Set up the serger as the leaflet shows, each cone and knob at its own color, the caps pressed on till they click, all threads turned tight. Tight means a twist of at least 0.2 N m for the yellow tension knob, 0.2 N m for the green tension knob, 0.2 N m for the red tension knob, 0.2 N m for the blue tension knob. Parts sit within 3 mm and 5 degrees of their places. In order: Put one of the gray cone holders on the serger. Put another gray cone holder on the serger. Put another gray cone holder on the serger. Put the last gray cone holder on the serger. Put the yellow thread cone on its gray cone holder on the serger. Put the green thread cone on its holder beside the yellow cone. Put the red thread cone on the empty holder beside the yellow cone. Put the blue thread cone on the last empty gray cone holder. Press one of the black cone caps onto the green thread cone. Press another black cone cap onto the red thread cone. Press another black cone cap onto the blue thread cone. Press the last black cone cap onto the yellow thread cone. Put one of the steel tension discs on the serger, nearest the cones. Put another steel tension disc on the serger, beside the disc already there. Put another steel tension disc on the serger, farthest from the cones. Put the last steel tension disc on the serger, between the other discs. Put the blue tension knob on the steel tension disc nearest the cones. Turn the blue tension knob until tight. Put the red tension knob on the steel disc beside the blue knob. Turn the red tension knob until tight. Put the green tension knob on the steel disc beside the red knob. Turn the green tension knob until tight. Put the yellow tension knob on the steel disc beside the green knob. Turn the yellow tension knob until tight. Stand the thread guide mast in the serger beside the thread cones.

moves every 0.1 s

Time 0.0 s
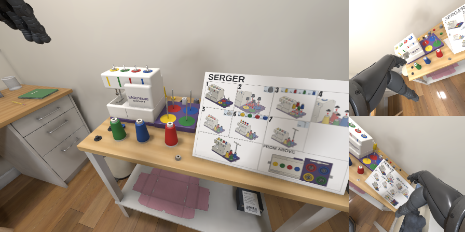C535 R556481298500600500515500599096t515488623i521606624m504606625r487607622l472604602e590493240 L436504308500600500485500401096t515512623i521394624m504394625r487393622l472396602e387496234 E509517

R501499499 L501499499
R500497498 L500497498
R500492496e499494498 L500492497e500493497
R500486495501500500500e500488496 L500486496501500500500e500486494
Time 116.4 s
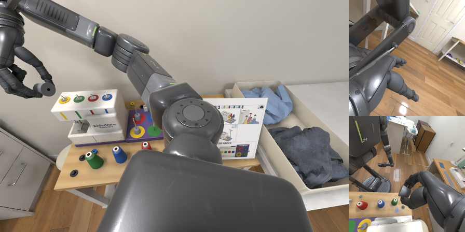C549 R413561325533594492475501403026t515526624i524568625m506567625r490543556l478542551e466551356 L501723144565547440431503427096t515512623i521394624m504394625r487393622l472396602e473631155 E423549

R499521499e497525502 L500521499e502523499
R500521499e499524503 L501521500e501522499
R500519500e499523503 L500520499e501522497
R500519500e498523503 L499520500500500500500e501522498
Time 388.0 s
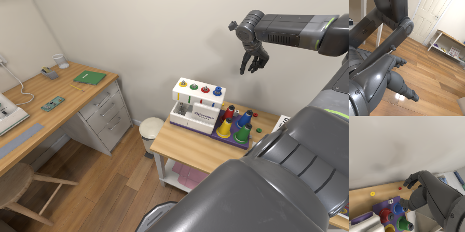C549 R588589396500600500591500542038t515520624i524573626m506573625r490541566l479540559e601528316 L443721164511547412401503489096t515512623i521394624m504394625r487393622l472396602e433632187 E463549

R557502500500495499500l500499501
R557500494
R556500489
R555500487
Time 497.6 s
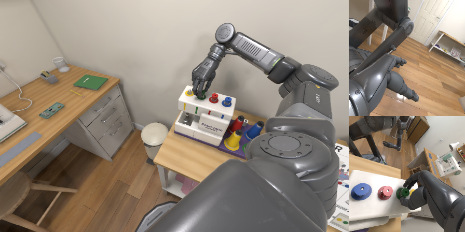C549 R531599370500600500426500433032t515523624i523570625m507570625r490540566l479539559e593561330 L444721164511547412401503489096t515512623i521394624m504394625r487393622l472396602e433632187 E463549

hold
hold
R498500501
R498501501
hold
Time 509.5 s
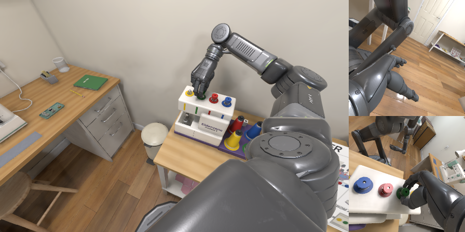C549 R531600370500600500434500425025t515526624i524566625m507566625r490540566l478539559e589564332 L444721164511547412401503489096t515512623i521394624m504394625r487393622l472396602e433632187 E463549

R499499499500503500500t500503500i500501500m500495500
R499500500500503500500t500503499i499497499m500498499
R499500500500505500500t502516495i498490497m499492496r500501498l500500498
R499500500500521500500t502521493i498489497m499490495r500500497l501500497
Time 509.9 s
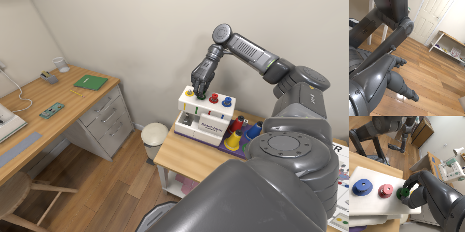C549 R531600370500600500431500428021t515529624i524564625m507564625r490540566l478539559e591563332 L444721164511547412401503489096t515512623i521394624m504394625r487393622l472396602e433632187 E463549

R499499500501540500500t503523492i498488496m499489495r500500497
R499499500501553500500t503526490i498486496m499487495r500500497l501501498
R499499500500556500500t504530488i498484495m499485494r500500497l501500498
R499499500500556500500t504533485i497482493m500483492r500500497l500500498e529460463
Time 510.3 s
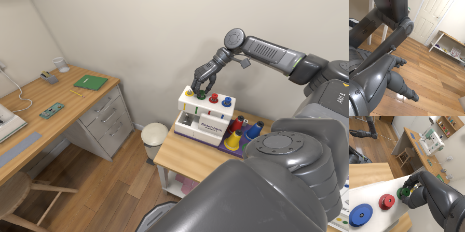C549 R531600370501600500402501481018t515530623i524563625m505564625r490540562l479540556e603552320 L443721164511547412401503489096t515512623i521394624m504394625r487393622l472396602e433632187 E463549

R499499500500555500500t505538481i497479492m500480490r500500497l500500498
R499499500501550501500i497480492m499481491l500500498
R499499500501544501500t505537482r500501497l500501498
R499499500501539500500t505534484i495483493m499482491l500501498
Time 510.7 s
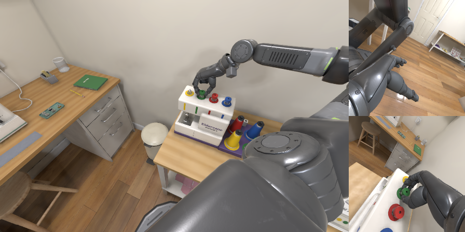C549 R531600370500600500411500547017t515531623i526562625m504564625r490540558l479540553e609539309 L443721165511547412401503489096t515512623i521394624m504394625r487393622l472396602e433632187 E463549

R498499500500538500500t505531486i495484494m501483492
R499499500500538500500t504528488i496485494m501484493r499501499l500501499e500496498
R499499500500538500500t504527489i497486495m500485494l500501499
R499500500500542499500r499501499
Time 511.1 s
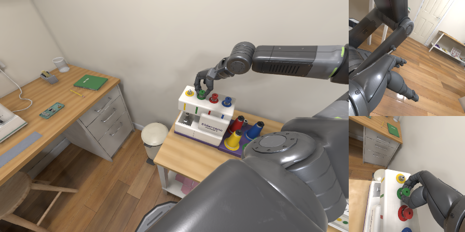C549 R531600369500600500445500584018t515531623i524563625m505564625r490541557l478542551e610536308 L444721164511547412401503489096t515512623i521394624m504394625r487393622l472396602e433632187 E463549

R499499500500547499500t504526490m500486493r500502499
R499499501500553500500t503525491
R499499501500556500500
R499499500500543500500
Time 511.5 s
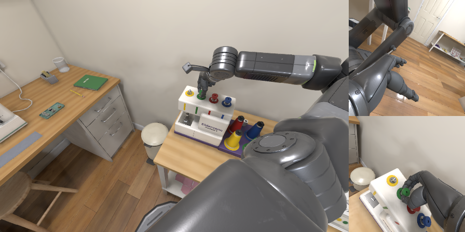C549 R531600370499600500509500600018t515530624i524563625m505563625r490543556l478542551e604550319 L444721165511547412401503489096t515512623i521394624m504394625r487393622l472396602e433632188 E463549

R499499500500523499500t503527489m500486494
R499499499500507499500
Rt503529488i497485495
Rt503530487i497484494m500485493
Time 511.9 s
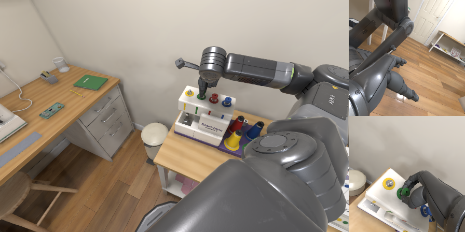C549 R531600369500600501530499596018t515531624i524563625m505564625r490543556l478542551e599558324 L444721164511547412401503489096t515512623i521394624m504394625r487393622l472396602e433632187 E463549

Rt502522492i498488496m500489495
R499499500499498500500t500506499i499496499m500496499
R499499499499497500500t500499500i500501500m500501500
R499499499500497500500t500499500i500501500m500501500
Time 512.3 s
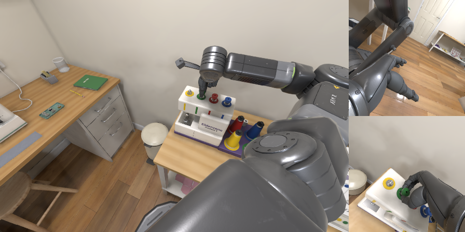C549 R531600369500600500527500596021t516529624i525565626m505565625r490543556l478542551e600557324 L444721164511547412401503489096t515512623i521394624m504394625r487393622l472396602e433632187 E463549

R499499499500493499500t500499500i500502500m500502500
R499500500500476499500t500498500i500502500m500502500
R499500500499459500500t500495500i499504500m500505500r500499502l500499501e525453467
R500499499499449500500i499504500m501505500r500498504l500498504
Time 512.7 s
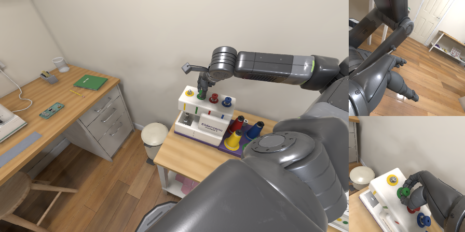C549 R531601369501600499491501600028t515525624i524568626m505569625r490542557l478541551e605548318 L444721164511547412401503489096t515512623i521394624m504394625r487393622l472396602e433632187 E463549

R500498499499447501500m501502500r500497505l501497504
R499498501500452501500r500499506l501499505
R499499502501457501500
R498499503501461501500r500500504l500500503
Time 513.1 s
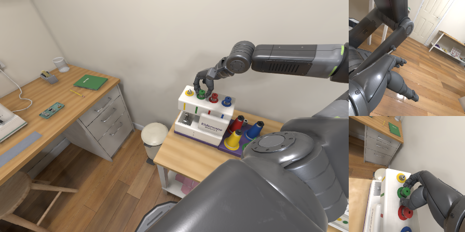C549 R531600369501600500434501575032t515524624i524570626m506570625r490541563l479540557e609535308 L443721165511547412401503489096t515512623i521394624m504394625r487393622l472396602e433632187 E463549

R499499502500462501500
R499498502500463501500r500500502l500500502
R499499501500460501500r500500501
R498499501500455500500
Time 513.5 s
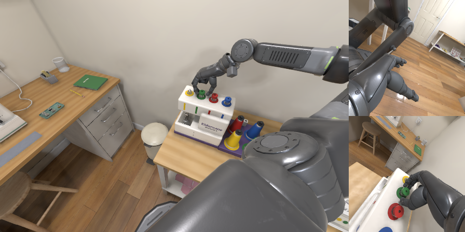C549 R531600370500600500405500533032t515524624i524570626m506570625r490540566l478539559e609540310 L443721165511547412401503489096t515512623i521394624m504394625r487393622l472396602e433632187 E463549

R498500500500450500500
R498499501500447500500
R498499501500447500500
R498499501500446500500e466536537
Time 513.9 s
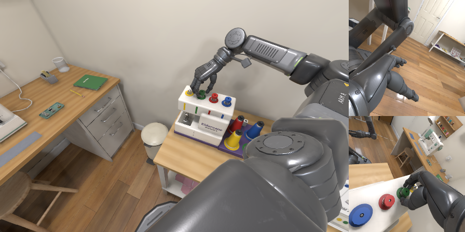C549 R531600370499600500407499464032t515524624i524570626m506570625r490540566l478539559e602554322 L443721164511547412401503489096t515512623i521394624m504394625r487393622l472396602e433632187 E463549

R498500500500453499500
R498499500500472499500
R499500500
hold
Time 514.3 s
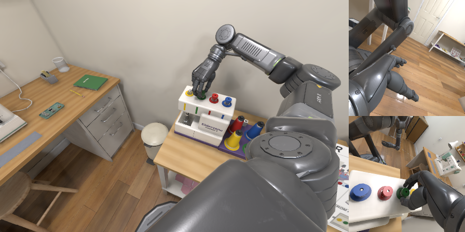C549 R531600370500600500424499435032t515524624i524570626m506570625r490540566l478539559e593561330 L444721164511547412401503489096t515512623i521394624m504394625r487393622l472396602e433632187 E463549

hold
hold
hold
R497499500500501500500t500503501i500495500m500495500
R497499500500502500500t500509501
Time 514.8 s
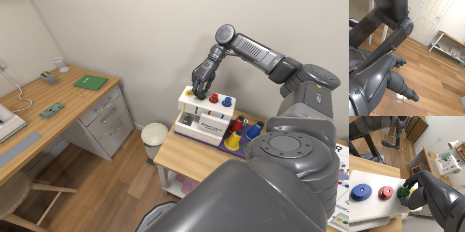C549 R531600370500600500424500435030t515524624i524569626m506569625r490540566l478539559e593561330 L444721164511547412401503489096t515512623i521394624m504394625r487393622l472396602e433632187 E463549

R498499500500503500500t500504500i500494500m500495500
R499499500500503500500t500502500i500495500m500495500
R499500500500503500500t501512496i499494498m500495498r500500499l501500499
R499500500500506499500t503529489i498487495m500488494r500500497l501500498
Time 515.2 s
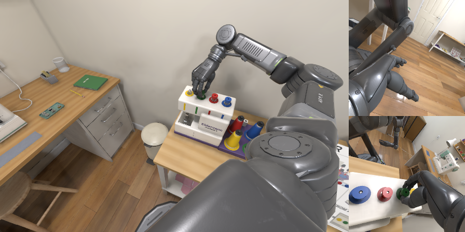C549 R531600370500600500421499438021t515528625i524564626m506564626r490540566l479539559e594560329 L444721164511547412401503489096t515512623i521394624m504394625r487393622l472396602e433632187 E463549

R499500500500524499500t505542479i497481492m499482490l501500497
R499499499501544500500i497480492r500500497
R499499499501557500500t506541479i497479492m499481491r500500497l500500498
R499499499501559500500r500500497l500500498
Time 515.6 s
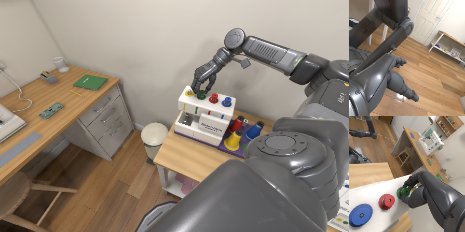C549 R531600370501600500402501482017t514531624i525563625m505563624r490540562l479539556e603551320 L443721164511547412401502489096t515512623i521394624m504394625r487393622l472396602e433632187 E463549

R498499499500554500500t506538481i496480492m500482492r500500497l500501498
R498499499500548501500t507534485i495483494m500484493r500500497l501501498
R498499499500543500500t507529488i496485495m500486494l500501498
R498499499500541500500t506526490i498487495m500488495r500501498l500501498
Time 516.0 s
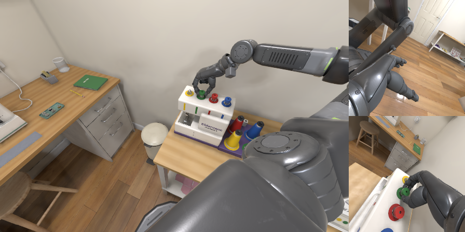C549 R531600370500600500413500548018t514531624i524564625m506564625r490540559l479541553e609539309 L443721164511547412401503489096t515512623i521394624m504394625r487393622l472396602e433632187 E463549

R498499499500538500500t505523492i498488496m499489496l500501498
R498499499500537500500t505521493m499490496r500501498e497486499
R498499499500535499500t506521493r499501499l500501499
R498499500500533499500t507523492i498487496m500488495
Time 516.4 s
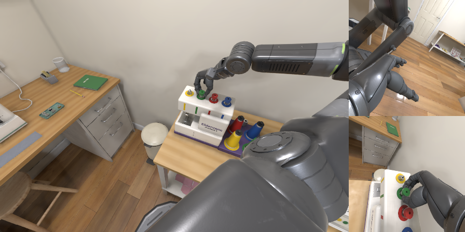C549 R531600369500600499446501584018t512531624i524564625m505564625r490541557l478542551e608534308 L443721164511547412401503489096t515512623i521394624m504394625r487393622l472396602e433632187 E463549

R498499500501532499500t508527490i498486495m500486494r499502499
R498499500501532500500t509530488i497484495m500485494
R499499500501532500500m500484493
R499499501500530499500t510529488i497485495
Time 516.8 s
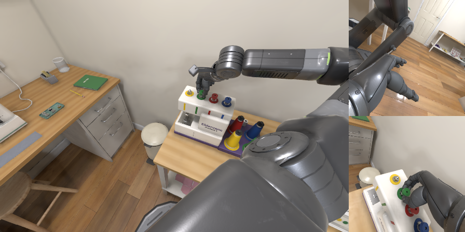C549 R530600369499600500485500599018t512531624i524563625m506565625r490543556l478542551e607541314 L443721164511547412401503489096t515512623i521394624m504394625r487393622l472396602e433632187 E463549

R500499501500520499500t510528489i497486495
Rt510526490i497487495m499485493
Rt511525491i497489496
Rt511524491m499486494
